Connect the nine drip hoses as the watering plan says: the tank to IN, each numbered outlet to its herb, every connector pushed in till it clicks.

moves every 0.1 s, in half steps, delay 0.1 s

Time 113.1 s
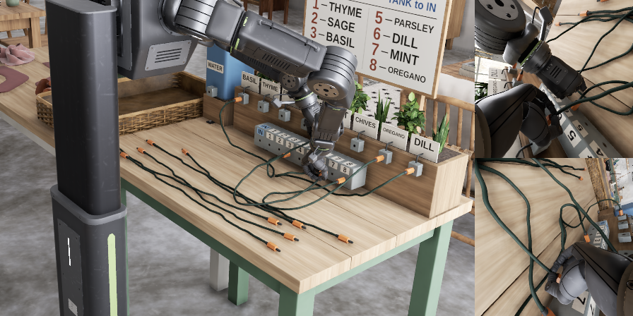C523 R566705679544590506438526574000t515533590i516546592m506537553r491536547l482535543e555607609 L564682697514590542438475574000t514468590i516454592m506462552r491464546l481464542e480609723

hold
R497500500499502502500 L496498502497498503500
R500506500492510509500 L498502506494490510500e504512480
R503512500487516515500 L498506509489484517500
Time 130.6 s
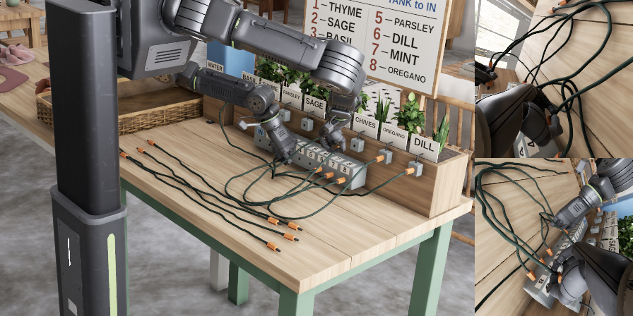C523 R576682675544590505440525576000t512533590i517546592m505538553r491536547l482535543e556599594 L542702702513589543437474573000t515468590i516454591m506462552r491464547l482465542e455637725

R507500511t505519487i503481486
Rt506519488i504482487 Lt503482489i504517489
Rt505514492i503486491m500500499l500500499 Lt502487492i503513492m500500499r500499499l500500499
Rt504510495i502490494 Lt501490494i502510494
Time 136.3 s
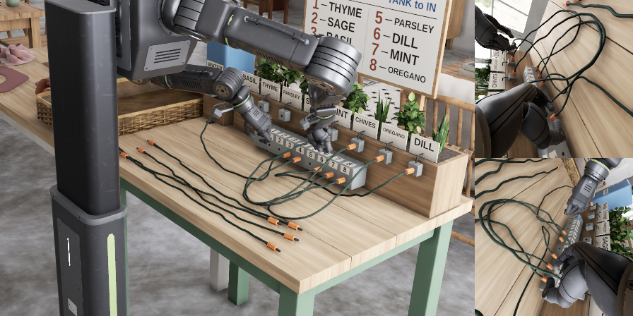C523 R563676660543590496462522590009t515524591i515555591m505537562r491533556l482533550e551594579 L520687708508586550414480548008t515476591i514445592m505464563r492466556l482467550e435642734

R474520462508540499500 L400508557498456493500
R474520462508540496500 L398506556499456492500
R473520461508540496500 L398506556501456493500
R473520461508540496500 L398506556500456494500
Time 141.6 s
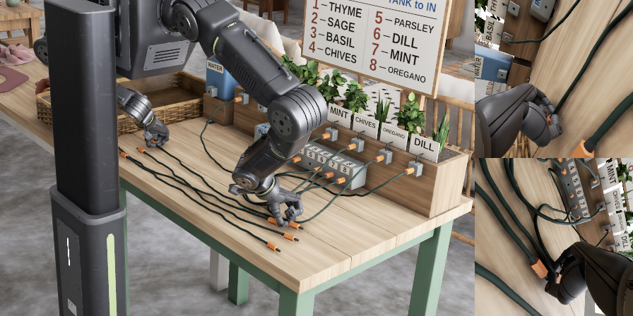C523 R542712625531591474565499576000t515533589i515548591m505536561r491534554l482533549e535618570 L443712748475591532420500439000t515468589i516453590m505463560r492466553l482467549e373630732

R497496497t503519487i505480486m500500497r500500498l501500498 L498494499r500500498
R497488497r500500498 L500486497i504519487m500500497r500500498l500500498
R496478499m500500497r500500498l500500498 L501474496t503482488i504518488r500500498l500500498
R492466504t503518488i504482487r500500498l500500498 L504466493t502486492i503514492m500500498r500500498
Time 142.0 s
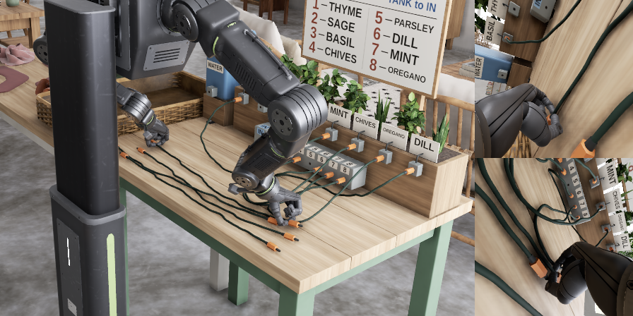C523 R541711625531591474565500576000t515533589i516547591m505536557r492534552l483533547e535617570 L443712748475591532420500439000t515467589i516453590m505463557r492466551l483467546e373630732

R487454510t502514492i503485491m500500498r500500498 L509454486t501490495i502510495m500500498r500500498l500500498
R484450513t501509495i502489494m500500498r500500498l500500498 L511450483t501491495m500500498r500500498
R487464510t501510495m500500498r500501498 L509462486t501489494i502511494m500499498r500499498l500499499
R493482505t501512493i502486492m500501498l500501499 Lt502486492i503513492l500499499
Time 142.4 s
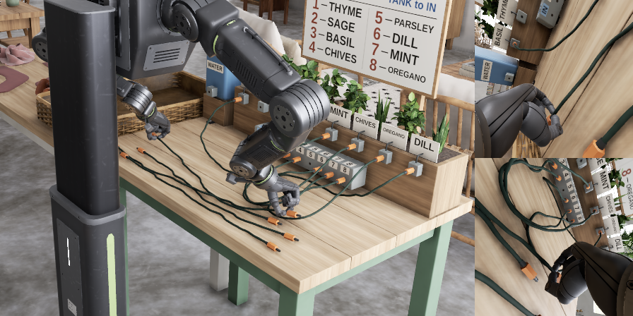C523 R539704626531591474565500576000t515533590i516547591m505536555r492533549l482533545e536614568 L444704746475591532420500439000t515468590i516453591m505463554r492466549l482467544e372628734

Ri501487492r500501499l500501499 Lt502487493i503512493
Rt501509495i501489494m500501499r500501499 Lt501490495i501510495r499499499l500499499
Rt501510495l500501499
Rr500501499 Li501510494r500499500
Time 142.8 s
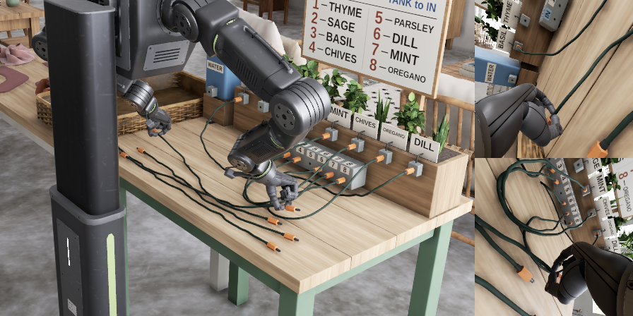C523 R539702627531591474565500576000t515533590i516547592m505537553r492535548l482534543e536613568 L445702745475591532420500439000t515468590i517453591m505462553r492465547l482466543e371627734

Lt501489494r500499500
hold
hold
hold
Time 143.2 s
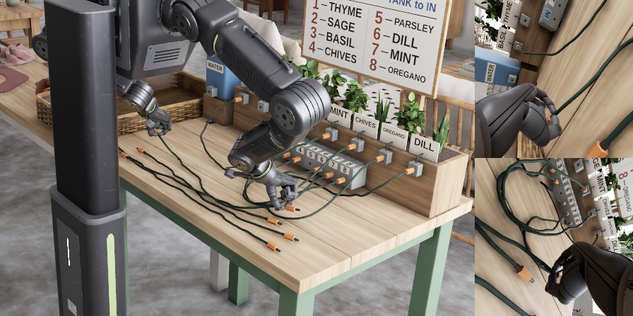C523 R539702627531591474565500576000t515532590i515547592m505538552r492535547l482535543e536613568 L445702745475591532420500439000t514468590i516453592m505462553r492464547l482465543e372627734

R500498503 L503498500500502500500
R509490518498494499500 L519490503502508501500
R520482538497486500500 L539480507500518503500
R534474560494478500500e523492522 L562470510500528506500e531502529
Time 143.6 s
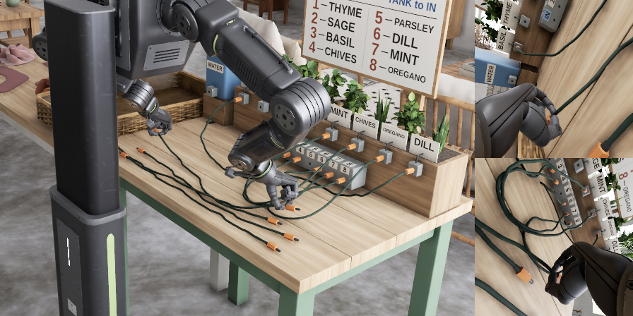C523 R539701628531591474565500576000t515532590i515547592m505538552r492536547l482535543e536613568 L446701745475591533419500441000t513468590i516453591m505462553r492464547l482465543e372627734

R545466577494472500500 L578462513500536506500
R550462587494466500500 L589458512499540507500
R549458594494464500500t502511494i503488493r499501500 L590460508499542507500t503488493i502511493
R542460593493462502500t502514492i503486491 L587466500499542507500t503486492i502513492
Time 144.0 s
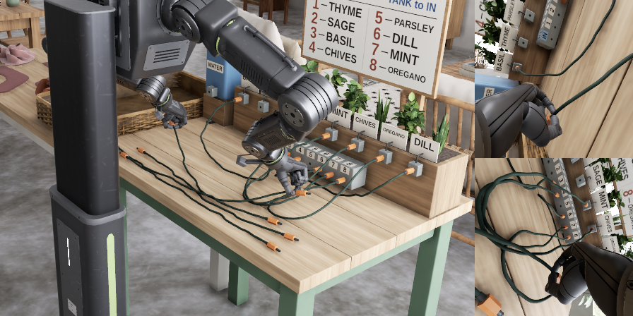C523 R547696641535590476551503586000t515532590i515547592m505538552r492536547l482535543e540612572 L459695747479590538409496458000t513468590i516453591m505462553r492464547l482465543e379628739

R532462592492462501500t503516490i504484489 L581472490499542507500t503484490i503515490
R519466589492460501500t503518488i504483487 L578480482499542507500t504482488i504517488
R510468587494460500500t503519487i504481486 L576486472499542507500t504480487i504519486
R499474582493460502500t504521485i505479484e527496554 L573492462499542507500t505479485i505520484
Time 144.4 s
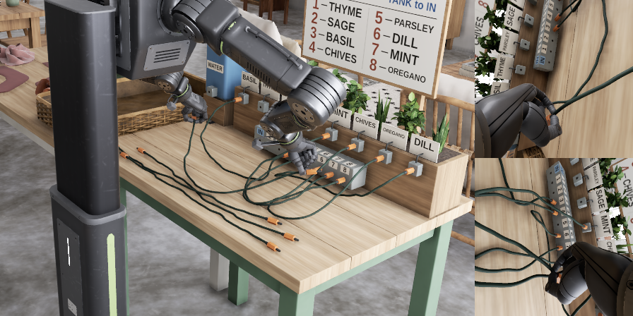C523 R554690658540589480529509595000t515533590i515547592m505538552r491536547l482535543e545611580 L475690746484589542402491483000t513468590i516454591m505462553r492464547l482465543e388631743

R488478579493460502500e526496556 L571498456499542507500
R479482574493460502500e524498559 L569504449499542507500
R474482572493462502500e519500558 L566508446499542507500
R469484571492462501500e518498562 L565508442499542507500
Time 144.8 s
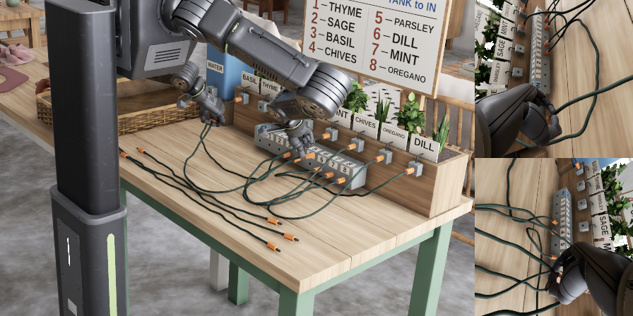C523 R553686673543589486504514599000t515533590i516547592m505538552r491536547l482535543e550611590 L489690739491589545402486510000t513467590i516454591m505462553r492464547l482465543e400634745

R466486571492460501500t503519487i504481486l500501500e517496567 L565508442499544507500
R466486571493460502500i504482486e516494568 L566508443499544507500
R466486571493460502500i504481486e515490570 L565508445499542507500
R468484569493462502500t504521485i505479484e512488573 L565508445498542506500
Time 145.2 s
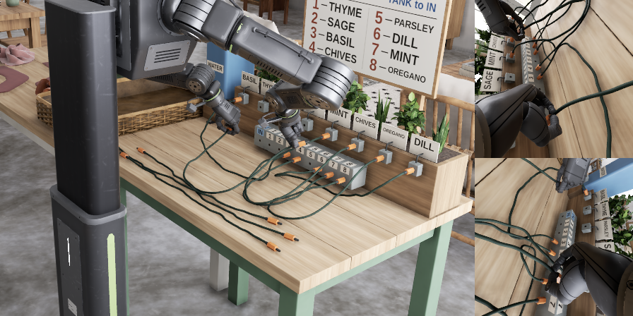C523 R547683686545589492480519596000t515533590i516547592m505538552r491536547l481535543e553611602 L501692729499588547409480536000t513467590i516454591m505462553r492464547l482465543e412637744

R468484569493460502500e509484576 L565510445499542507500
R474488572493460502500e508480580 L568514450499542507500
R482490574492462501500 L572522461499540507500
R504498576494466500500 L574536487498536506500
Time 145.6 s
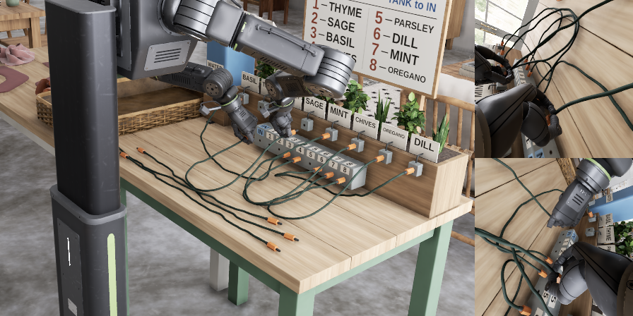C523 R542681700545589499456523587000t515533590i515547592m505538552r491536547l481536543e555608615 L514694719507589546422476558000t513467590i516454591m505462553r492464547l482465543e427637743

R523504575494470500500 L572546511499530504500
R534506560497478500500 L557544525499520502500
R532506540499486502500 L541536526500512500500
R520502520500494500500 L520520517
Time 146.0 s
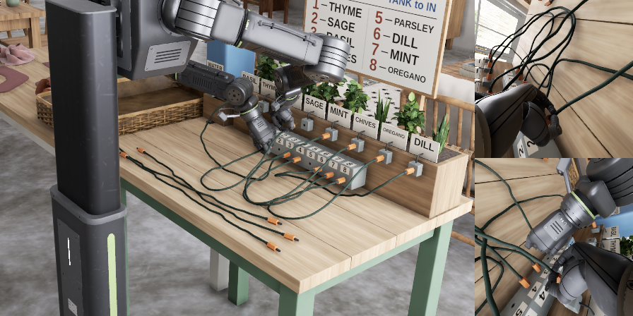C523 R545682713545589504440526576000t515533590i515547592m505538552r491536547l481536543e555604629 L528702719513589543436474573000t514467590i516454591m505462553r492464547l482465543e441635740

R508500506
Rt503520486i505481485 Lt504480487i504519486
Rt502516490i503485489r500500499 L497498500t503485490i503515490m500499499r500499499
Rt501511494i502489493m500501499l500500499 Lt502489494i502511494
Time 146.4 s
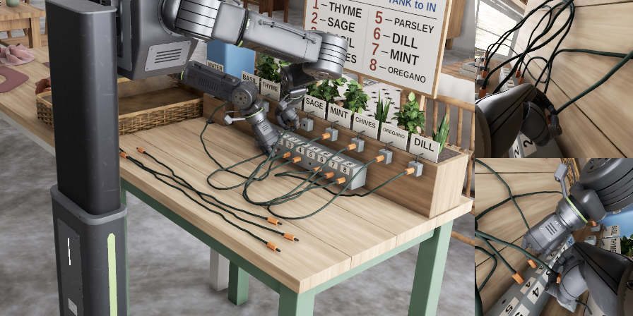C523 R548682716544589505438526574000t515533590i515547592m505538552r491536547l481536543e554604632 L530705721514589543438474574000t514467590i516454591m505462553r492464547l482465543e444635739

Rt501510495 Lt503490494i502510494
Rm501500500
Rt501511494m500499501l501500501 Lm500501501
hold
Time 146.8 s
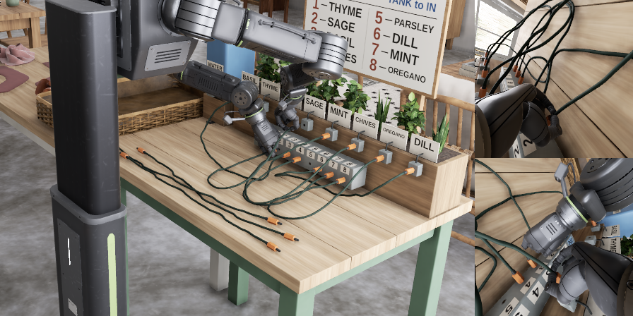C523 R548682716545589505438526574000t515532590i517547592m505538551r491536546l481536542e554604632 L530705722514589543438474574000t514468590i515454592m505461552r492463546l482465542e444635739

hold
R501500498499504502500 L499502502496494505500
R507502498497508503500 L498506506492488509500
R508502496496510505500 L498506506491486511500
R505500497497508503500 L498504506494488508500
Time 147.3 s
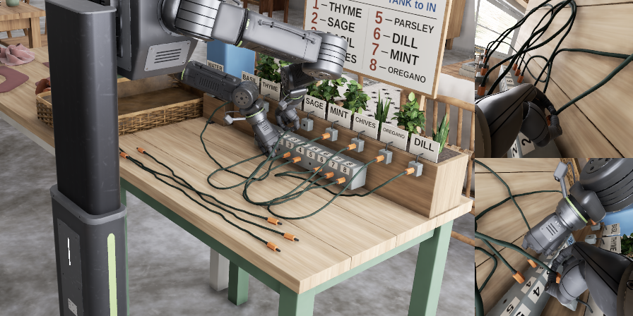C523 R548683716544590504440526575000t515532590i517547592m505538552r491536546l482536543e554604632 L530705722510590541436474573000t514468590i516454592m505462553r492463546l482465542e445635738

R503500500 L499502504496494505500
R503498503 L502500504
R505498504 L505498504
R506498508 L506498505
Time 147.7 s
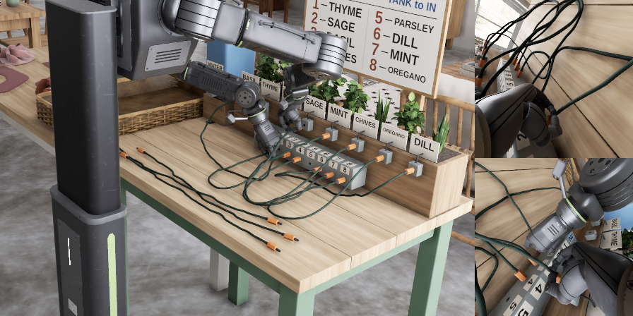C523 R550683716543590501442526577000t515532590i517547592m505538552r491536546l482536543e554604632 L530706723505592539434474570000t514468590i516454592m505462553r492463546l482465542e446634738

R505498509 L509496505
R504496511 L509494505
R502496507
Rt501512493i501488492 L503496503t502488493i502511493
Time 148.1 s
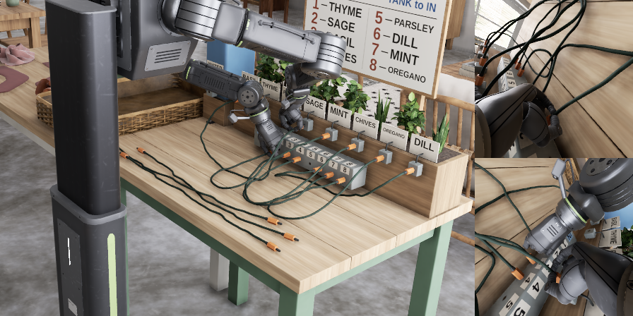C523 R551683717543591501442526577000t516532590i517547592m505538552r491536546l482536543e554604634 L532706724505592539434474570000t514468590i516454591m505462553r492463546l482465542e448634737

Rt501514492i501486491 Lt503486492i503513492
Rt502516490i503484489 Lt503484490i503515490
Rt503518488i504482487 L502500501t503482488i503517488
Rt503521485i505480484 L502500501501500498500t504479486i504519486
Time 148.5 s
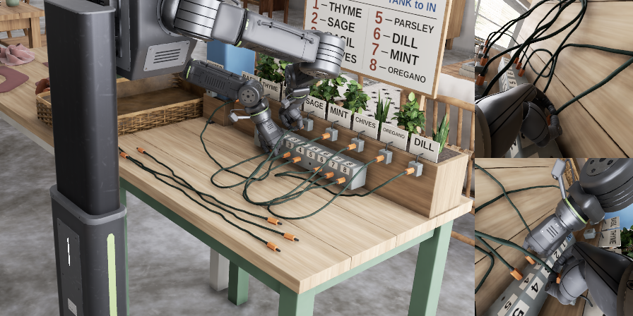C523 R551683717543590501442526577000t515532590i515547592m505538552r491536546l482536543e553604634 L532705724505592539434474570000t514468590i516454591m505462553r492463546l482465542e448634737

R503498503500498500500t503522484i505479483 L503498500505504494500t505478485i505520485
R505496504499496502500 L504496501510510488500
R505496507499494502500 L506496502515514482500
R508496509499492502500 L509496505515516482500
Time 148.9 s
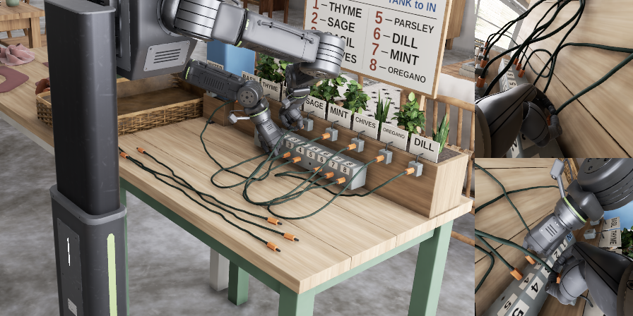C523 R551683718542591501441526576000t515533590i516547592m505538552r491536546l482536543e553604634 L533705724509591541435474571000t514468590i516454591m505462553r492463546l482465542e447634737

R509498511 L512498507512512486500
R512500510 L514500509
R515500513 L515500513
R517500514 L517500514
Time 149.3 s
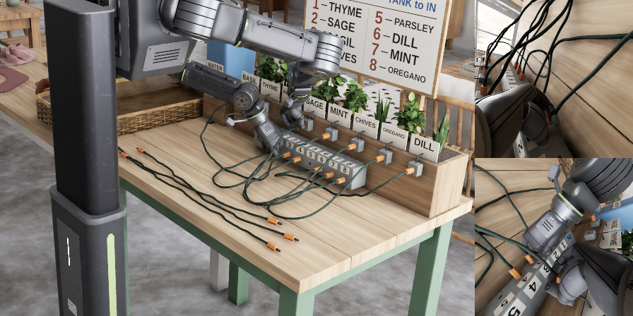C523 R551683718541591502438526574000t515533590i516547592m505538552r491536546l482536543e553604636 L534705724519586547438474574000t514468590i516454591m505462553r492463546l482465542e445635738

R518500515 L518500515
R520500517 L520500517
L517500517
hold
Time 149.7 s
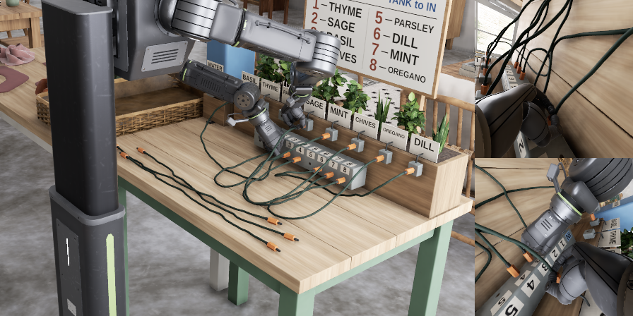C523 R553683719541591502438526574000t515533589i516547591m505538552r491536546l482536543e552605637 L535705725520586547438474574000t515468589i516454591m505462553r492463546l482465542e447634737

hold
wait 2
R509500508t502519487i504482486m500500501r500500501 L509500508t503480488i504517488m500500501r500501501l500500501
R505500504t501509495i502491494m500499504r501498502l500500501 L506500505t502490495i502508495m500501504
R503500503t499497500i499503499m500498507r501497505l501498503 L503500503t500503500i499496500m500500505r500503505l501502504
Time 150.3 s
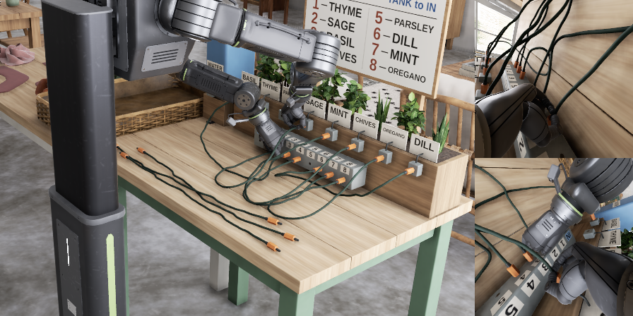C523 R553683719542591502438526574000t516533589i516547591m505538553r491536547l482536543e552605637 L535705726520586547438474574000t515468589i516454591m505462553r492464547l482465543e447634737

R502500501t499492501i499508500m500499506r500498507l501498504e503492500 L500500503t500507501i499491501m500499506r500502508l501502506
R500498497t499492502i499508501l500499503 L498498499t499508501i498491501m500500505
R495494496t499493501i499508502m500500502l500499502 L494494495t499507501i498492501m500501504
R486486488i499503501m500500502r500500502 L489486488t499502501m500501503l500500502
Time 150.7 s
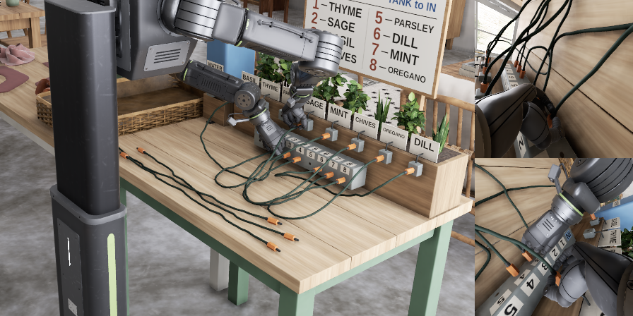C523 R553683720542591502438526574006t515526590i515553591m505536559r492533553l482534546e553604637 L535705726520586547438474574006t515474590i516448591m505463560r492466554l482467548e446634738

R478478479t499500500i500499500m500501503l500500501 L481476482500498500500i498496500r500500501
R467476462503506500500t500501500m500501502l500500501 L464462480500492500500t500499500i499499500
R457476446503510500500i500499500l500500501 L447446479500484497500i500502500
R447476427503516500500l500500501 L427432481498478496500i500503500e431500529
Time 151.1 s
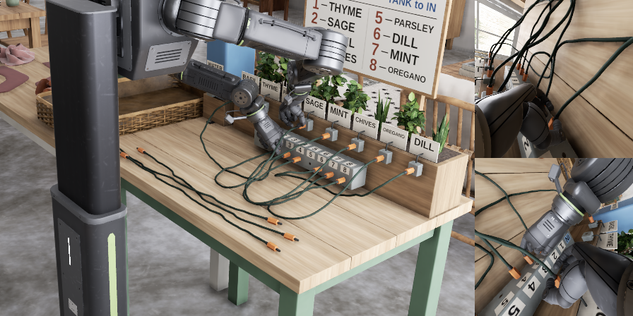C523 R550680717542591503439526575009t514524591i514555592m505536562r492533555l482533548e555602633 L532702724519586547437474573010t514476591i514443592m505464563r492466556l482467550e442635740

R438478412503520500500l500500501 L409428481497472495500
R439484402506526500500 L394440492497466495500
R447492398507532498500l501500501 L382460500498460493500i500501500
R463504401508538499500 L376480513498458493500
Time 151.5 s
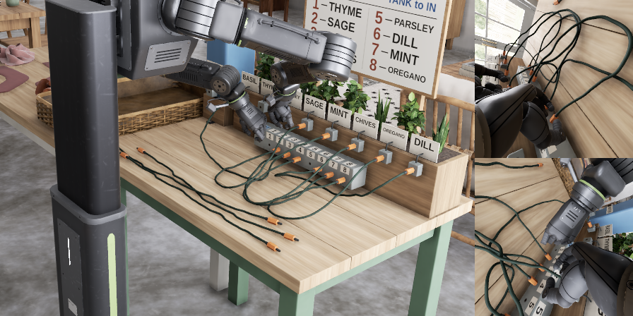C523 R540676702542591500448524582009t514524590i514555592m505537562r492533555l482533549e557602618 L517690721515586548425478562009t515476590i514445592m505464563r492466556l482467550e427636744

R476514407508540499500 L374496522496456492500
R487522413508542499500 L372504528496456492500
R489526417508540496500 L372506528498456493500
R490526419508540496500 L372506528498458493500
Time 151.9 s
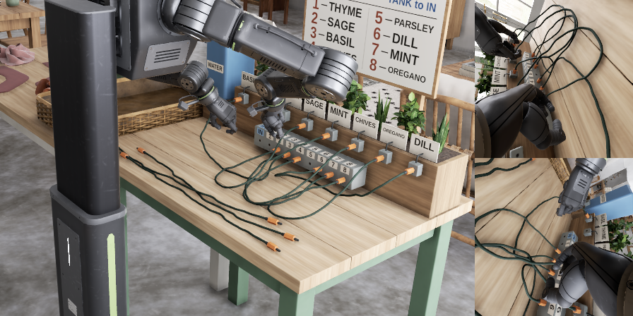C523 R535678685542591495470519593009t515524590i514555592m505537562r492533555l482533550e554608602 L495688724506587549410483541009t515476590i514445592m505464563r492466556l482467550e405635745

R491526417508540496500 L372508528498456493500
R491524417510542498500 L372508528498456493500e399448496
R491524417510542498500 L373508527498456493500
R491524417510542498500e474506447 L372508528498456493500
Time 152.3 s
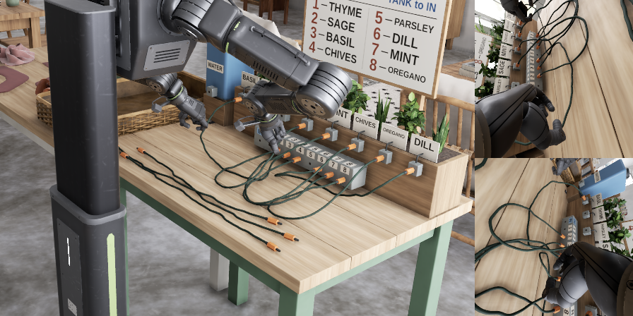C523 R534682670542590489495514599009t515524590i514555592m505537562r492533555l482533550e549612589 L471689729497588548402488515009t515476590i514446592m505464563r492466556l482467550e384628743

R491526417507540498500 L372508528498458493500
R491526417507540498500 L373506529498458493500
R493526418508540496500 L373508529498456493500
R493532418510542498500 L375514528498456493500
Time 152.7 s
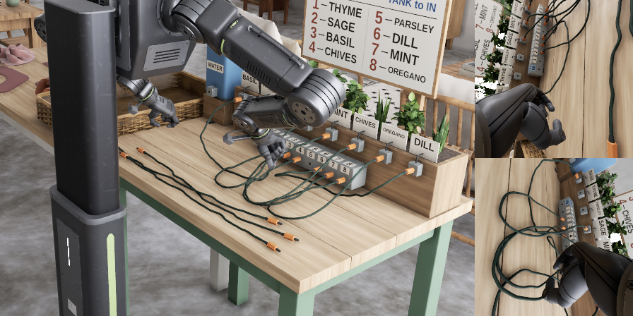C523 R532687654539591484521508597009t515524590i514555592m505537562r492533555l482533550e544613579 L448690734489589544401494489009t515476590i514446592m505464563r492466556l482467550e370615744

R493540418510540498500 L376522526498456493500
R492554423507538498500 L388540524498460493500
R493566431505532497500 L405556520498464493500
R496564449504524498500 L432562516498472496500
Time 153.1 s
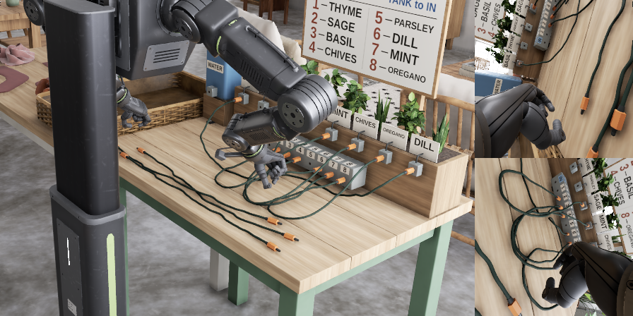C523 R531694640535591480545502589009t515524590i514555592m505537562r492533555l482533550e539614572 L427694739483591538407498463009t515476590i514446592m505464563r492466556l482467550e364604745

R497550466504516498500 L455552510498480499500
R499530483 L476532503500488500500
hold
R500502497
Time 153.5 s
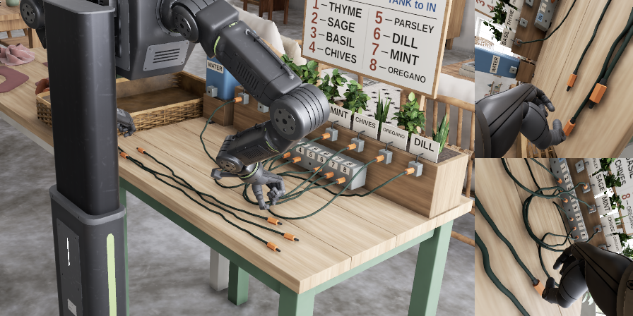C523 R530704632534592478555499583009t515524590i514555592m505537562r492533555l482533550e536618572 L417704741480592535413500450009t515476590i514446592m505464563r492466556l482467550e363607742

hold
hold
hold
R495508496500502500500t500502500i500498500 L498508496500496500500t500498500i500502500
R494516492t500503499i500497499e501508508 L495518493500492500500t500498499i500503499m500500499r500500499
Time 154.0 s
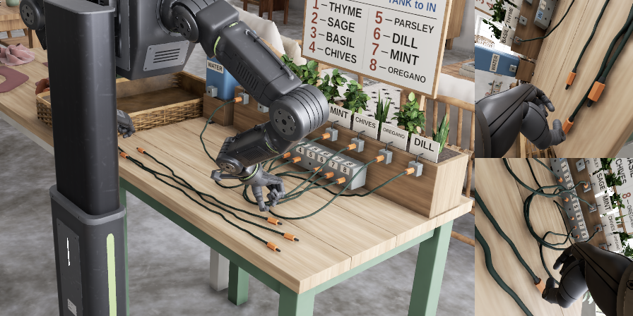C523 R530704632534592478556499583009t515524590i514555592m505537562r492533555l482533550e536618572 L416704741479591535414500449008t515476590i514446592m505464563r492466556l482467550e362607741

R491520489499502502500t500502500i500498500 L496522492500492500500t500499500i500502500m500500499r499500500
R492520491497502500500t500502499i500497498 L496520492500492500500t500498499i500503498r500500499
R492520494t500506498i501493497m500500497r500500498l500500498 L497520495t500494498i501506497m500500498r500500498l500500498
R494520495t500499500i500499500m499500500r500501500l500500501 L495520496500496500500t500500501i500499500m500500501r501500500l500501500
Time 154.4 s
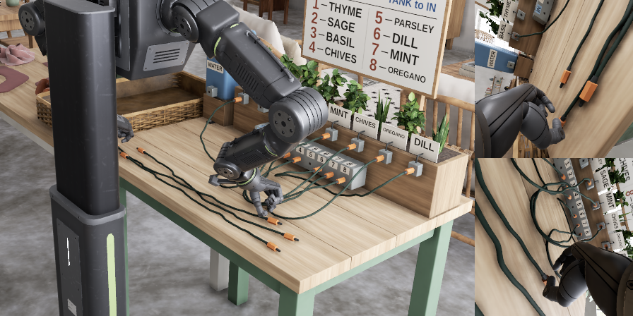C523 R529708631533591477557500582004t515527590i515551591m505537562r492533555l482533550e536620573 L416708740478591534416500445004t515473590i515449591m505464561r491466555l482467550e362611739

R497518497t500498501i500503501m500500501l500500501 L497520497r500500501l500500501e507516495
R498516499i499504502r500500501 L498518499t500503501l500500501
R501514498 L501514498
R500512500 L501512498
